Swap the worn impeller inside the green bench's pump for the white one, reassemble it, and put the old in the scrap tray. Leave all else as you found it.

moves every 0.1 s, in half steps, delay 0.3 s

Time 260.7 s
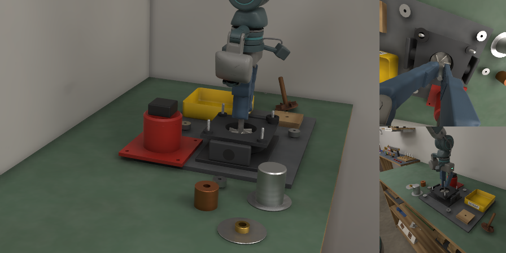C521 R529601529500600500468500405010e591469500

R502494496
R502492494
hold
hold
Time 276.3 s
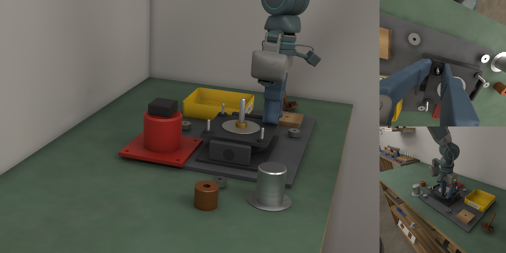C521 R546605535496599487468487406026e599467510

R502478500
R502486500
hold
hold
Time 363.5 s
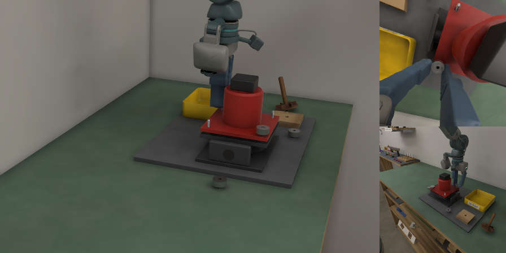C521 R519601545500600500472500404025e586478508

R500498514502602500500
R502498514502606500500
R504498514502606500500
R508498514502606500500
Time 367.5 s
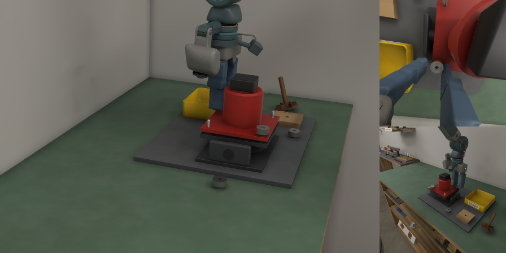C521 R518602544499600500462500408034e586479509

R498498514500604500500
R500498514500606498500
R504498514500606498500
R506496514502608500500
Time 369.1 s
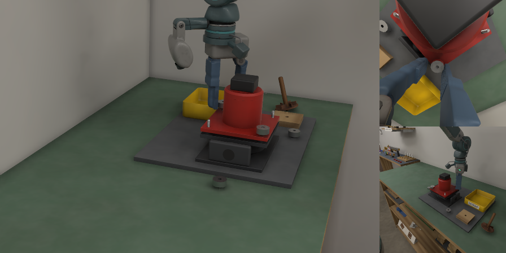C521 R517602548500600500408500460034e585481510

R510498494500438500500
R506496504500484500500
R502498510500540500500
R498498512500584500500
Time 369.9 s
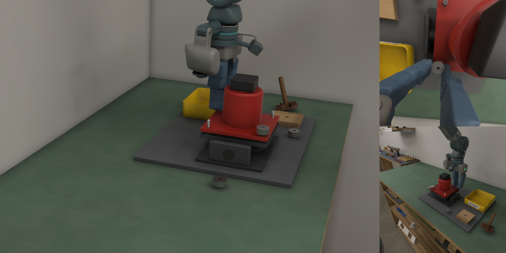C521 R518602546499600500445499417024e586480509

R510498514500606500500
R512498512502598500500
R510498508502562498500
R506498504500524498500
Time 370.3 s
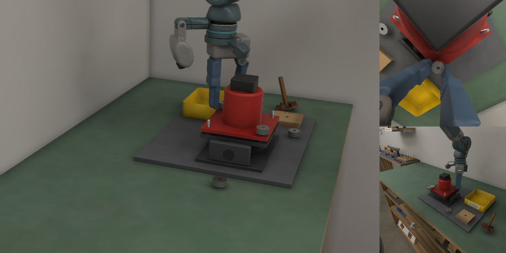C521 R518602548500600499402499481024e586481511

hold
hold
R500498502500498500510
R498498502500490500500
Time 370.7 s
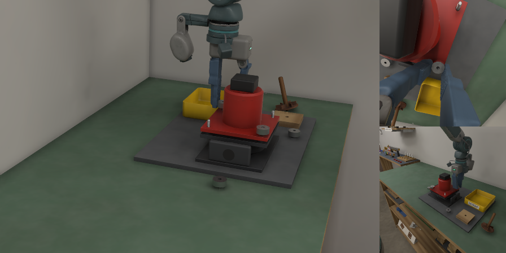C521 R519602550499600500404499529024e586480511

R494498498500454500500
R490498492500416500500
R494498484500396500500
R500496482502394500500
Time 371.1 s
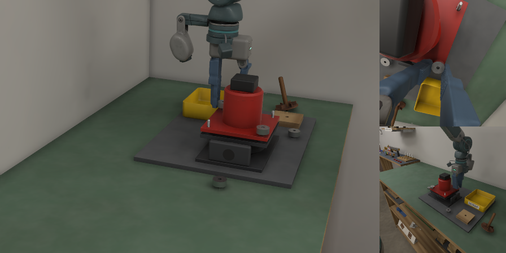C521 R519602550499600500403499523030e586481512

R504496484502394500500
R504496484500394500500
R506498484500394500500
R508498486500402500466
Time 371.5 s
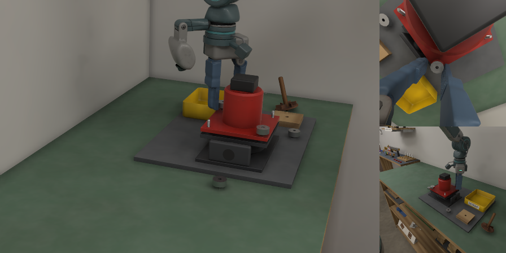C521 R518602547500600500413500451034e585481510

R508498494500438500500
R506496504500484500500
R502498510498540500500
R498496510500584500500
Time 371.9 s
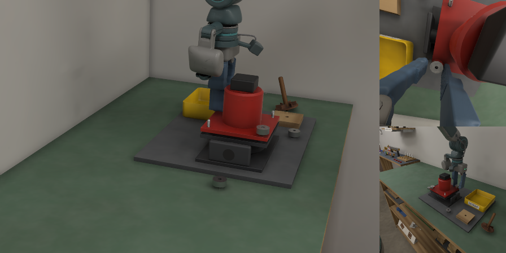C521 R518602544500600500468500405033e585479508

R500496512500604500500
R502496514500608500500
R504496514500606500500
R506496512500606500500
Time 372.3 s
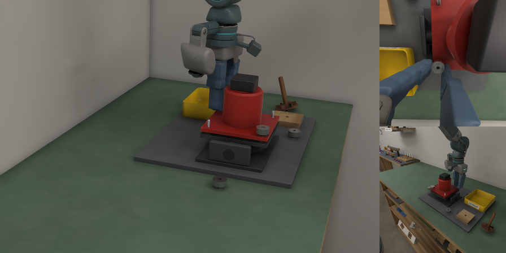C521 R518602546500600500436500423024e585480509

R510496512500606498500
R510496510500598500510
R506496506500562500500
R500496502500516498500
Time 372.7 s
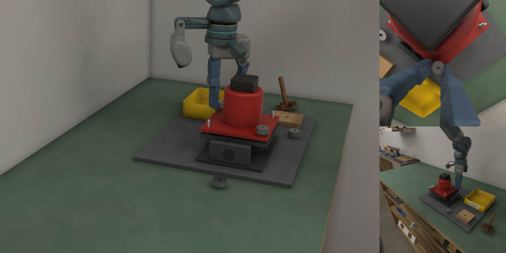C521 R518603549499600500400499491024e586480511

R494496496500460498500
R492498490500416500500
R496498486500396500500
R498498484500394500500
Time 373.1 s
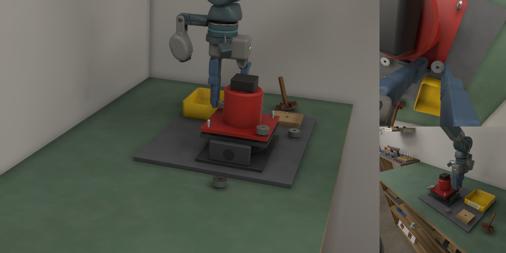C521 R519602550500600500403500524034e586481512

R502498482500394500500
R504498482500394502500
R508496484500394502500
R510496488500402500466
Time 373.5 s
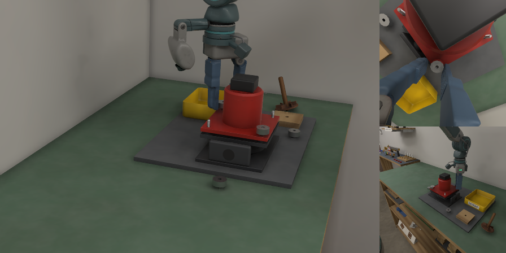C521 R517602547500600500413500451034e585481510

R508498496500438500500
R504498504500484500500
R502498508500540500500
R498498510500584500500
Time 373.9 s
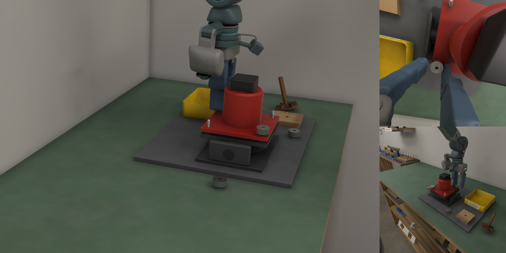C521 R519602544500600500468500405034e586479509

R500498512500604500500
R502498514500606498500
R504498514500606498500
R506498512500606500500
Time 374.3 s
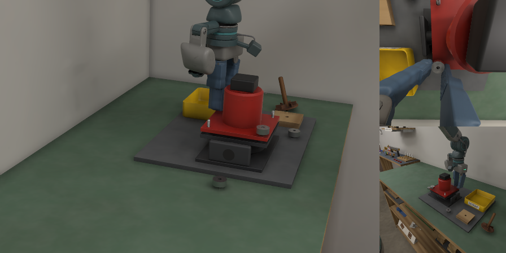C521 R518602546499600500436499423024e585480509

R510498512502606500500
R510498510502598498510
R506498506500562498500
R500496502500516500500
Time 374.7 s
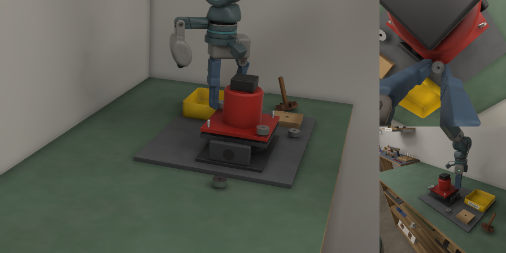C521 R518603549499600499400499491024e586481511

R496496496502460500500
R492496490502416500500
R494498484500396500500
R498498484500394500500
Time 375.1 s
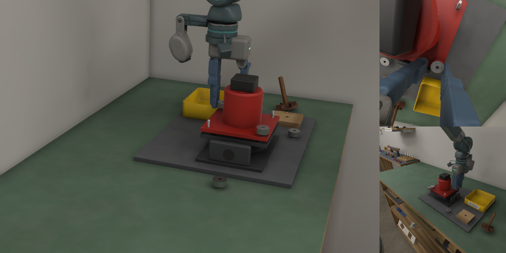C521 R519602550500600500403500524034e586481512

R502498484500394500500
R504496484500394500500
R506496484500394500500
R510498488500402500466
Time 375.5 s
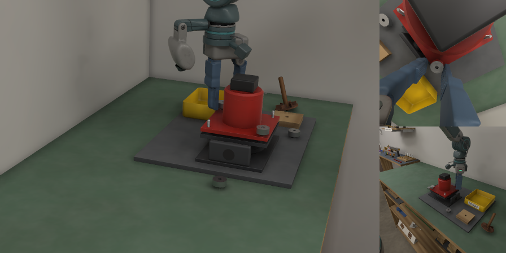C521 R517603547500600500413500451034e585481510

R510498494500438500500
R506498504498484500500
R500498510498540500500
R498498512500584500500
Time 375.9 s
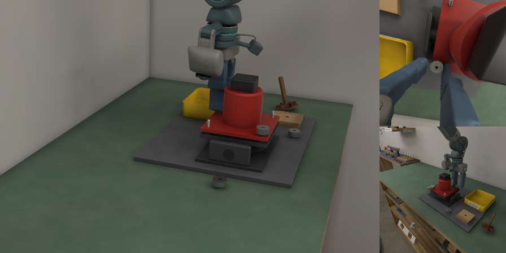C521 R519603544500600500468500405034e585479508

R500498514502604500500
R502498514502608500500
R504498514502606498500
R506498512500606498500
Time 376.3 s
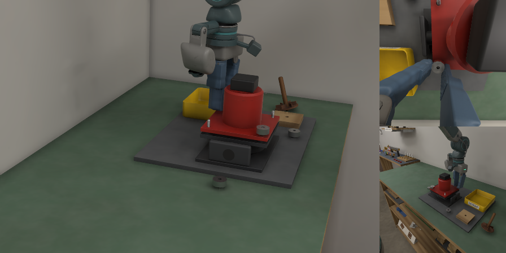C521 R518602546500600499436499423024e585480510

R510498512500606498500
R510498510500598498510
R506498506500562498500
R500498504502516498500
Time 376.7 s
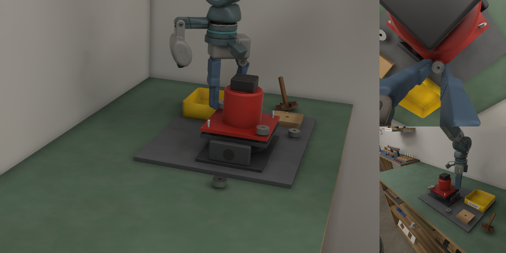C521 R518603549499600499400499491024e586481511

R494498496502460500500
R492498488500416500500
R496496484500396500500
R498496484500394500500
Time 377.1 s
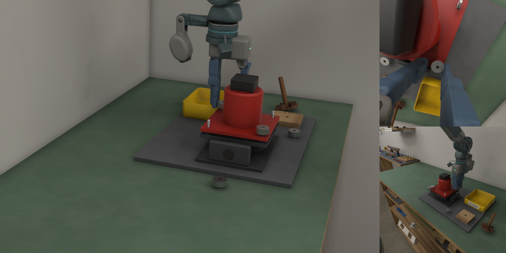C521 R519603550500600500403500523034e586481512

R502496484500394500500
R504498484500394500500
R506498484500394500500
R508498486500402500500
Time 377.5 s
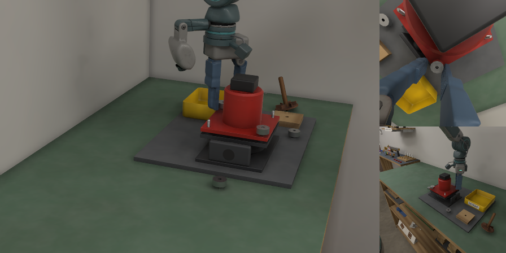C521 R517603547500600500413500451034e585481510

R508498492500438500500
hold
R504496500500496500500
hold
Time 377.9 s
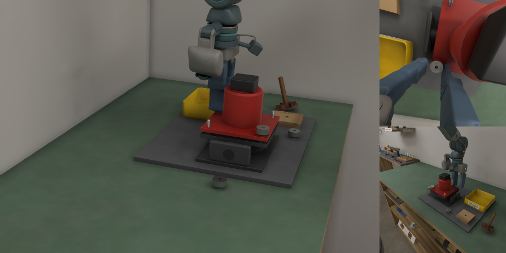C521 R518603544500600500468500405034e585479509

hold
R502498502500502500466
R502498506500508500500
R500498508500544500500
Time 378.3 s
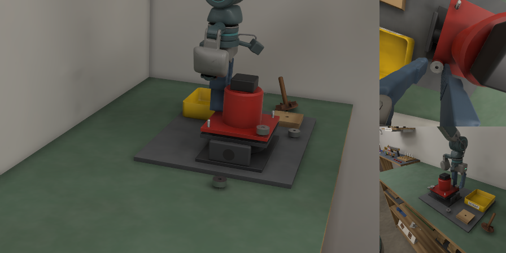C521 R519602544500600500472500404034e586479508

R498498510500584500500
R500498512500602500500
R502498514500606500500
R504498514500606500500
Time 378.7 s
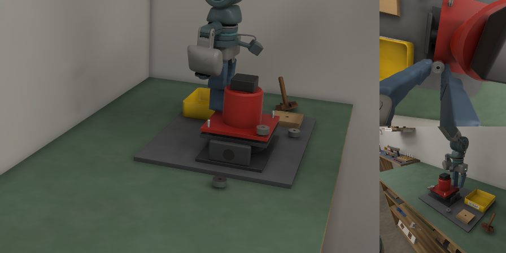C521 R518603545500600500452500412024e585480509

R506498512500606498500
R510498512500606498500
R510498510500598500510
R506498506502562498500
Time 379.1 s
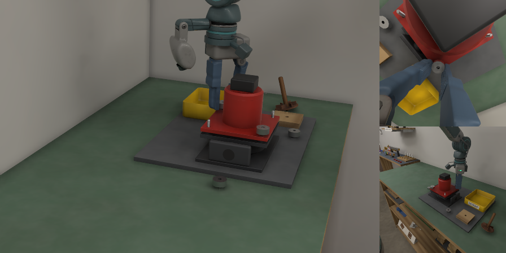C521 R518603548499600500404499472024e585481511

R498496502502516498500
R494498496500460500500
R494496490500416500500
R496498484500396500500
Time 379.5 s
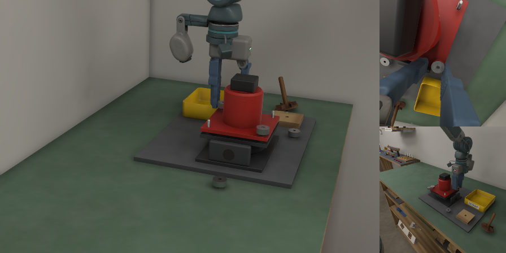C521 R519603550500600500404500528034e586481512

R498496482500394500500
R502498484500394500500
R504496484500394500500
R506498484500394500500
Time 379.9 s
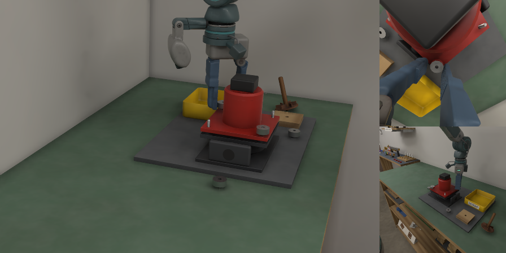C521 R517603548500600500405500469034e585481511

R508498488500402500466
R510498496500438500500
R506496504498484500500
R502496508498540500500
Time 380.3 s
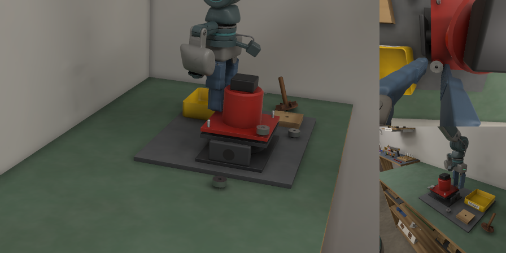C521 R518603545500600500454500411034e585480509

R498498510500584500500
R498498514502604500500
R500498514502606500500
R504498514500606500500
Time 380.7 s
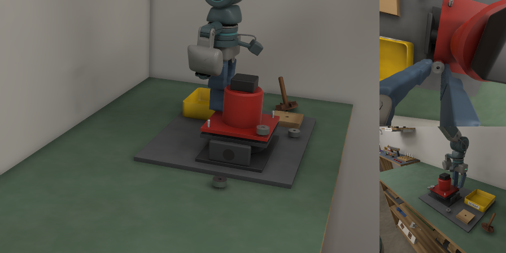C521 R518603545500600499452499412024e585480509

R506498512500606498500
R510498512500606498500
R510498510502598498510
R506498506502562498500
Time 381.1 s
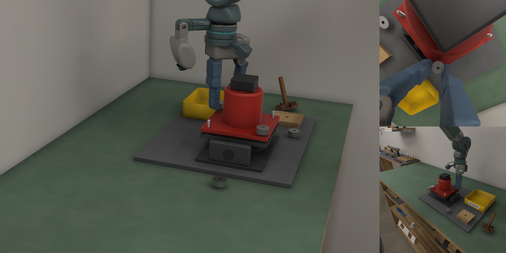C521 R518603548499600499404499472024e585481511

R500498502500516500500
R494498496500460500500
R492496490500416500500
R496496484500396500500
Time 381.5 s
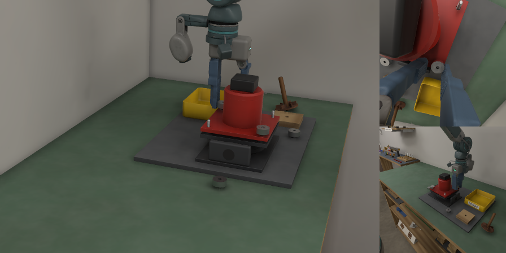C521 R519603550500600500404500528034e586481511

R500498484500394500500
R502498484500394500500
R502496484500394500500
R506496484500394500500
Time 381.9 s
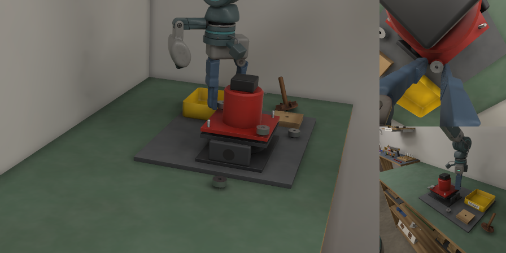C521 R517603548500600500405500469034e585481511

R510498486500402500466
R510498494500438500500
R506498504500484500500
R500498510500540500500
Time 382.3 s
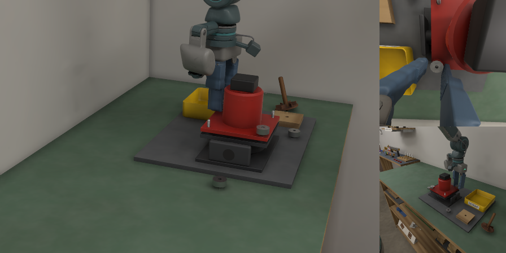C521 R518603545500600500454500411034e585480509

R498496510500584500500
R498496512500604500500
R500496514500606500500
R504496514502606500500
